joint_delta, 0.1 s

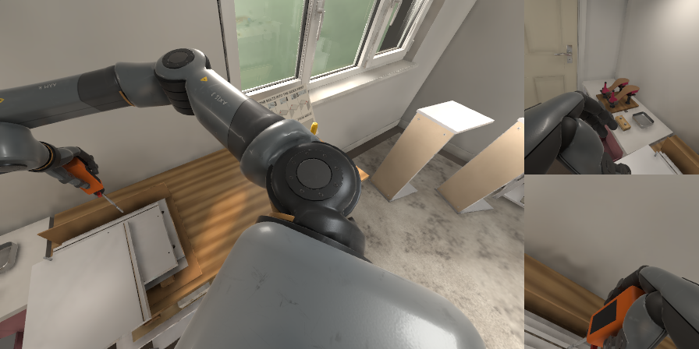R joints 91 47 -85 70 -116 78 -94, 693 -146 1077, 1 0 -100, 78 -63 1, 35, tips 5 22 122, 26 70 125, 6 76 125, -14 67 121. L joints 74 93 -68 138 -136 65 -38, 522 169 1137, 52 -48 -71, -67 -74 0, 49, tips 17 -14 124, 27 -80 125, 6 -80 125, -16 -81 121. Torso joints 730. Base. Head -64 49. Camera 85 -70 1486, 28 -59 -76, -90 -43 0

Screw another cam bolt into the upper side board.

R507433505453494485483485t509533490i498480494m500485495r500500500 L500501500501500499500501t500500500i500500500m500500500r500500500 B500500500 E500500
